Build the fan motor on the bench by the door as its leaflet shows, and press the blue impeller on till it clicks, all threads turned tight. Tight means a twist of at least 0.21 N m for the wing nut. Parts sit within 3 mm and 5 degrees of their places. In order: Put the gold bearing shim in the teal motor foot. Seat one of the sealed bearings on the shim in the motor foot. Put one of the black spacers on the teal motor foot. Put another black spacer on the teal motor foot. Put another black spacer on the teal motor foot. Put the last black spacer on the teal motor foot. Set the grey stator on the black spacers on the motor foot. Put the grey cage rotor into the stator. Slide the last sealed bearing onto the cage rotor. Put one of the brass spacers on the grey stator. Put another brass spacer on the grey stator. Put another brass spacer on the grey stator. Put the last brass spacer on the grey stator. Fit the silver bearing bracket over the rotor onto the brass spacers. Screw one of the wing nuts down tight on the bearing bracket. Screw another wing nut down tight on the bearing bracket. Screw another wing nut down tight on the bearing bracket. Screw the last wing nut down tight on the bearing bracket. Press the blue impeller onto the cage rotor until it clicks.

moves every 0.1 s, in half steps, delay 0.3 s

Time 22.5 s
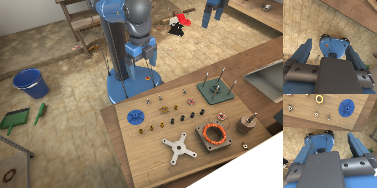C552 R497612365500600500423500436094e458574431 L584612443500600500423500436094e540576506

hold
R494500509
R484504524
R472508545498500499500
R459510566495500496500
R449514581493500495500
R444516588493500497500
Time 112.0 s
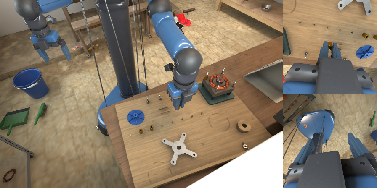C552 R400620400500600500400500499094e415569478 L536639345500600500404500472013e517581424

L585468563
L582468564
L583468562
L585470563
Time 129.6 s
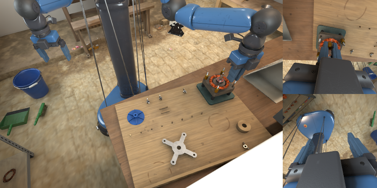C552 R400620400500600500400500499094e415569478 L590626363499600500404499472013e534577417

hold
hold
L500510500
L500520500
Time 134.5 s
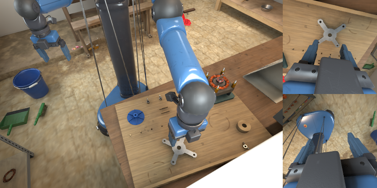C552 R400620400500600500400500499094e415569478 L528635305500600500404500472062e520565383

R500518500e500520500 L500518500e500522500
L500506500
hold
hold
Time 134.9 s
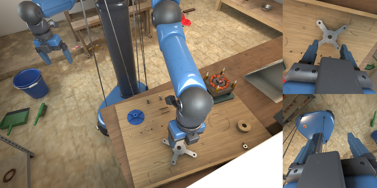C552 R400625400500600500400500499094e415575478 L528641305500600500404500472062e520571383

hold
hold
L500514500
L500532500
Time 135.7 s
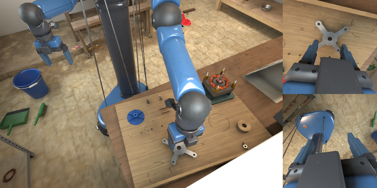C552 R400626400500600500400500499094e415575478 L528646305500600500404500472062e520570381

L500518500
L500506500
hold
L500500500
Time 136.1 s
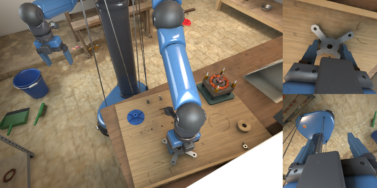C552 R400626400500600500400500499094e415575478 L528657305500600500404500472062e520567378

hold
hold
L500500500500500500490
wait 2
L502486504
L508470510
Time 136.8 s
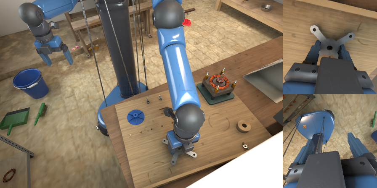C552 R400626400500600500400500499094e415575478 L528657305500600500404500472052e520567378

L523460530
L539456550
L551456565
L557458574
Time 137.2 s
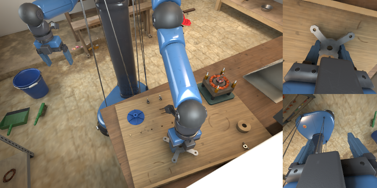C552 R400626400500600500400500499094e415575478 L530652307500600500404500472051e521572384

L560462576
L560462576
L559462575
L559462575
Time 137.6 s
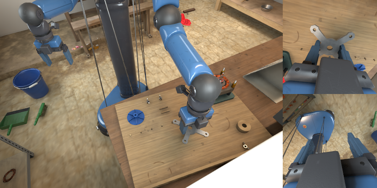C552 R400626400500600500400500499094e415575478 L541644321500600499404500472051e522578397

L560462576
L560462576
L560460576
L560462576
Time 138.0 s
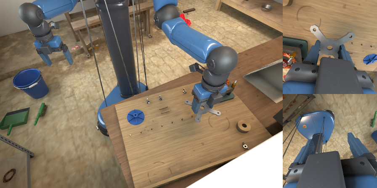C552 R400626400500600500400500499094e415575478 L555634339500600499404500472051e524584413

L561464574
L561468574
L560478573
L555488570
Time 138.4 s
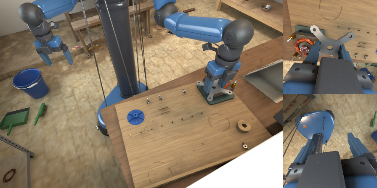C552 R400626400500600500400500499094e415575478 L568626356500600499404500472051e524585420

L542494552
L528498533
L513502516
L504502505
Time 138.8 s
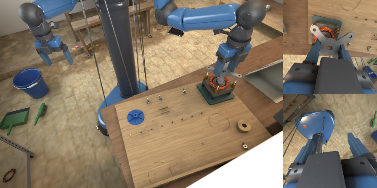C552 R400626400500600500400500499094e415575478 L580622370500600499404500472051e525586424

hold
L500498500
L500500500
L499510502
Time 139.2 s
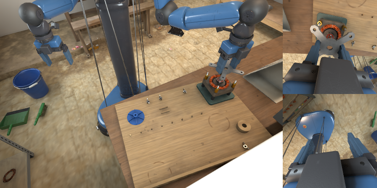C552 R400626400500600500400500499094e415575478 L581623372500600500404500472051e525586425

L499522502
L500530500
L500534500
L500532500
L500528500
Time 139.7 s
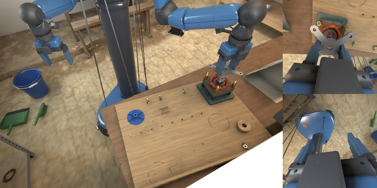C552 R400626400500600500400500499094e415575478 L581625372500600500404500472051e525586425

L500524500
L500520500
L500520500
L499520502
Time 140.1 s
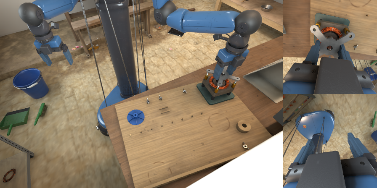C552 R400626400500600500400500499094e415575478 L581633372500600500404500472051e524586426

L499512502
hold
L500500500
hold
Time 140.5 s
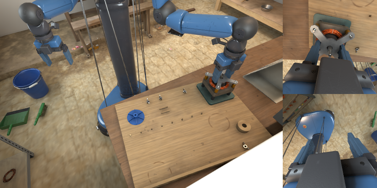C552 R400626400500600500400500499094e415575478 L581638372500600500404500472051e523586427

L500500500500500500510
hold
hold
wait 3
L500498500
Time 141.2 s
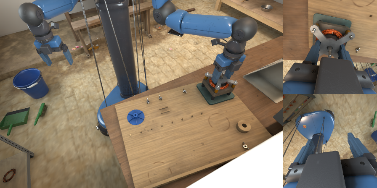C552 R400626400500600500400500499094e415575478 L581638372500600500404500472061e523586427

L500486500
L500470500
L498448499
L490434501502500501463
L461448501
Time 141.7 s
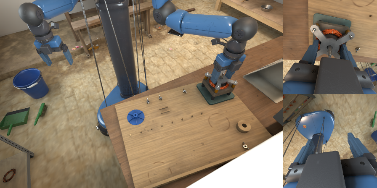C552 R400626400500600500400500499094e415575478 L581636372500600500404500472061e523586426

L428474503
L411504504
L408528504
L416546504
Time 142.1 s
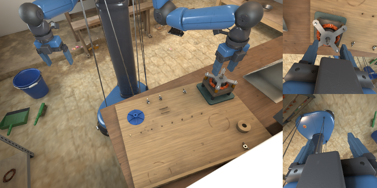C552 R400626400500600500400500499094e415575478 L576624372500600500404500472061e520587428

L426558504
L438564502
L450564503
L464550500
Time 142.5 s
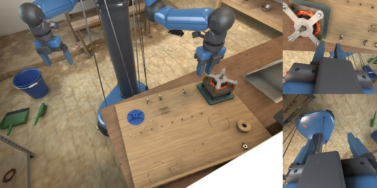C552 R399626400500600500400500499094e415575478 L556631373500600501404500472024e512587439

L476534501
L488516499
L497504501
hold
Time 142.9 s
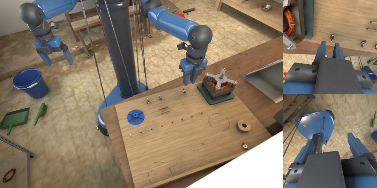C552 R400626400500600500400500499094e415575478 L547643373500600501404500472024e510587443

hold
L500512500
L500526500
L502542501
L502552501
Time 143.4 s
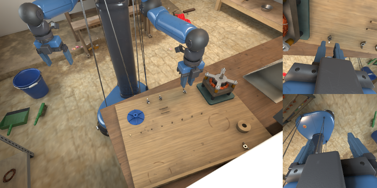C552 R400626400500600500400500499094e415575478 L546645373500600500404500472024e510587444

L500544500498500499500
L500530500498500499485
L499516502
L500506500
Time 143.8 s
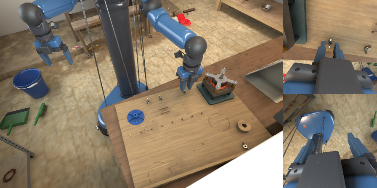C552 R400626400500600500400500499094e415575478 L546654374500600501404500472024e510587444

hold
hold
hold
L500500500500500500495
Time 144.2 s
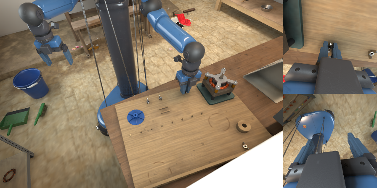C552 R400626400500600500400500499094e415575478 L546658374500600500404500472014e510587444

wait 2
L502484501
L508466503
L523444505
L537426510
L547414512500498500500
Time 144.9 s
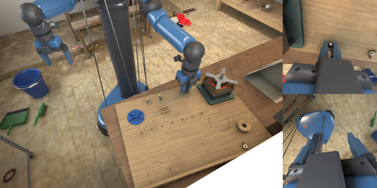C552 R400626400500600500400500499094e415575478 L546655374500600500404500472014e509587444

L556414513
L562424515502496501500
L562440515
L554468512
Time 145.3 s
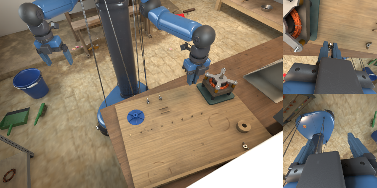C552 R400626400500600500400500499094e415575478 L555639376500600499404500471014e510587441

L541492508501498498500
L521500504
L508498503
hold
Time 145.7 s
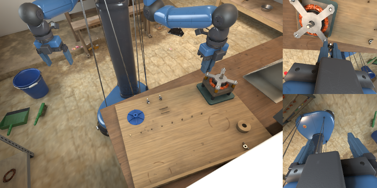C552 R400626400500600500400500499094e415575478 L567629379499600500405499470014e514587435

hold
L498510499
L498522499
L500522500
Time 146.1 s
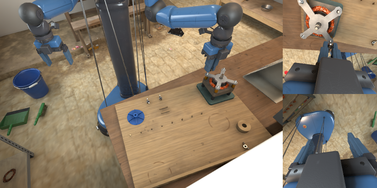C552 R400626400500600500400500499094e415575478 L569629379500600500405500469014e514587435

L501518498500502500500
L500510500500512500500
L500502500498526499500
L500502500500552500500
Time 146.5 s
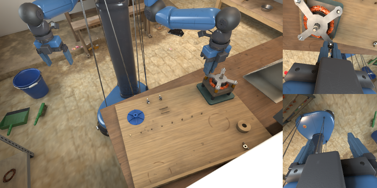C552 R400626400500600500400500499094e415575478 L569633379500600500405500469014e514587435

L500502500500576500500
L500502500500594500500
L500502500501606498500
L500502500501610498500
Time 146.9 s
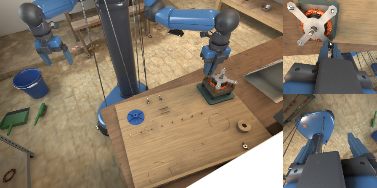C552 R400626400500600500400500499094e415575478 L569633379500600500400500498014e514587436

L500502500500608500500
L500502500500596500500
L500502500500580500500
L500502500500548500500
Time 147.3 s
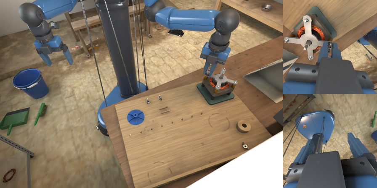C552 R400626400500600500400500499094e415575478 L569633379500600500429500570014e514587436

hold
hold
hold
L500502500500500500518
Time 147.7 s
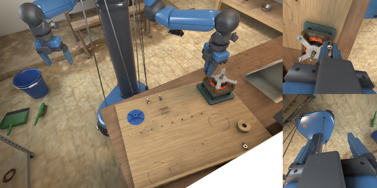C552 R400626400500600500400500499094e415575478 L569633379500600500469500595014e514587436

hold
hold
hold
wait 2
L492496502500496500500
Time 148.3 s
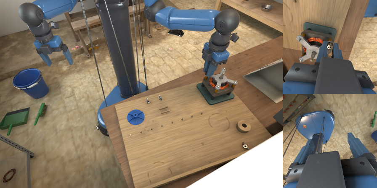C552 R400626400500600500400500499094e415575478 L569634379500600500469500595031e514587436

L480488501500492500500
L472486503500488500500
L468494505500488500500
L473498508500488500500
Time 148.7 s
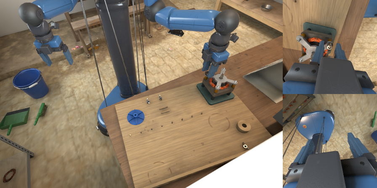C552 R400626400500600500400500499094e415575478 L567633379500600500467500594032e513587437

L480500516500486500500
L490500522499486502500
L501500527501488503500
L519500529502488501500
